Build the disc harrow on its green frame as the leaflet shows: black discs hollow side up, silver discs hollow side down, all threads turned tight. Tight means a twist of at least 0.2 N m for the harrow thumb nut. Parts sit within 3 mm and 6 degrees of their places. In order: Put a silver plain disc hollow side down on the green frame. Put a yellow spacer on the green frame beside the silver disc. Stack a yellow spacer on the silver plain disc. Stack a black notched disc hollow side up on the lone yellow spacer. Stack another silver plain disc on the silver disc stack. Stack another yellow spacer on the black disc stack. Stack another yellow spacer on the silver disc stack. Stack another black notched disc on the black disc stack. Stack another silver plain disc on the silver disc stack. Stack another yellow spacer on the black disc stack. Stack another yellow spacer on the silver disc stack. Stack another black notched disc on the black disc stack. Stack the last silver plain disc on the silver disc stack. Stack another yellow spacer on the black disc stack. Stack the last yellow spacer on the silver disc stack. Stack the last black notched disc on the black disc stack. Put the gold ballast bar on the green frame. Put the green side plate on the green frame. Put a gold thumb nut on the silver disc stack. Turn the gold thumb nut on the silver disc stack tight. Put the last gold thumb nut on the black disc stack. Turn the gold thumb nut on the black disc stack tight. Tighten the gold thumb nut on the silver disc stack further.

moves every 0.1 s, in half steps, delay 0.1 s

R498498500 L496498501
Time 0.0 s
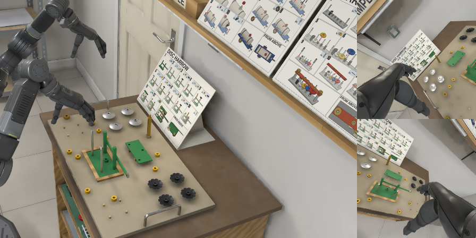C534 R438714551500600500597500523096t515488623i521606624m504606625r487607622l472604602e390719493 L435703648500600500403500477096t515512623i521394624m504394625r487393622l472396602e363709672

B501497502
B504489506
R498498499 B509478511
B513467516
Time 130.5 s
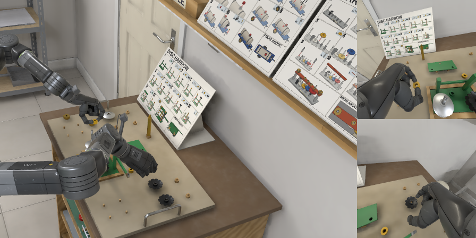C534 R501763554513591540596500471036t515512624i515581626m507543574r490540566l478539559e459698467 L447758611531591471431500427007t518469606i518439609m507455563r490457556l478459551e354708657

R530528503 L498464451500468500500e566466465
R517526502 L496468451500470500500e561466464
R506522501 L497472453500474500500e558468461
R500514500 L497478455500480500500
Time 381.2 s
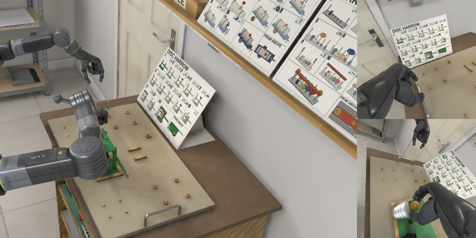C534 R446754593500600500526500596033t515523624i524571625m506570625r490540566l479539559e461703492 L437745672520590462411500454022t516479624i515427626m506457574r490460566l479461559e331721662

hold
hold
hold
R498498499
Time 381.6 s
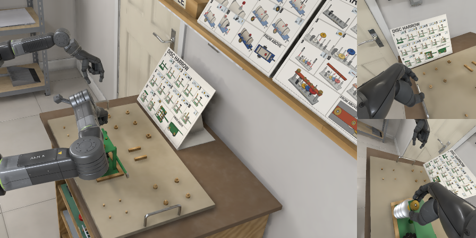C534 R446754593500600500527500596033t515523624i524571625m506570625r490540566l479539559e461703492 L437745672520590462411500454022t516479624i515427626m506457574r490460566l479461559e331721662

hold
hold
hold
hold
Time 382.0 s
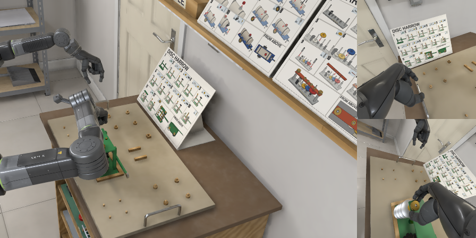C534 R446754593500600500527500596033t515523624i524571625m506570625r490540566l479539559e461703492 L437745672520590462411500454022t516479624i515427626m506457574r490460566l479461559e331721662

hold
Rt500503500i500498500m500497500
Rt500505500i500492500m500495500
R499498496500502500500t500505500i500491500
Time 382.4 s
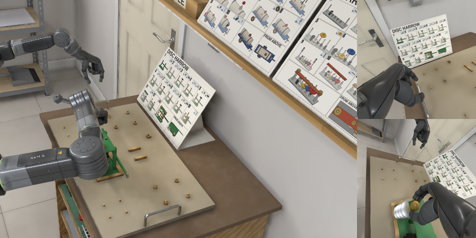C534 R446754593500600500527500596030t515525624i524570625m506569625r490540566l479539559e461703492 L437745672520590462411500454022t516479624i515427626m506457574r490460566l479461559e331721662

Rt500505500i500496500m500495500
R500496498500502500500t500505500i500498500m500495500
Rt500501500m500499500
R499498496500504500500t501512496i499493498m500496497r500500499l500500499
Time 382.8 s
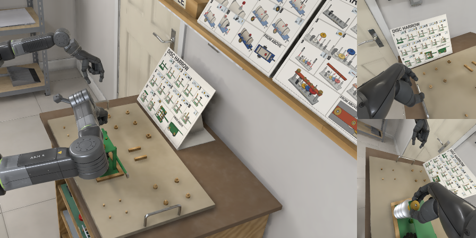C534 R446754593500600500528500596022t515528625i524564625m506565626r490540566l479539559e461703493 L437745672520590462411500454022t516479624i515427626m506457574r490460566l479461559e331721662

R499498496500506500500t502524491i498488496m499490495r500500497l500500497
R500498498500510500500t503530488i497485495m499486494l501500497
R501496498502514500500i497485495r500500497
R501496498502516500500t504529488i497485494m500486494r500500497l501501498
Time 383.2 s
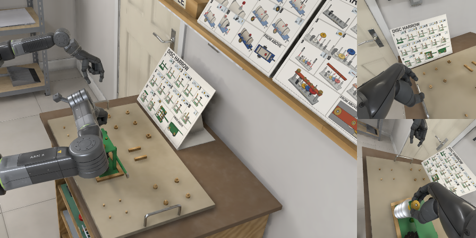C534 R446754593499600500533500594018t514530624i524562625m506564625r490540563l479540557e461703493 L437745672520590462411500454022t516479624i515427626m506457574r490460566l479461559e331721662

R501496498500516500500l500500498
R501496498500518500500r500500497l500500498
R501496498500518500500t506529488i498485495r500500497l500500498
R499498496500516500500
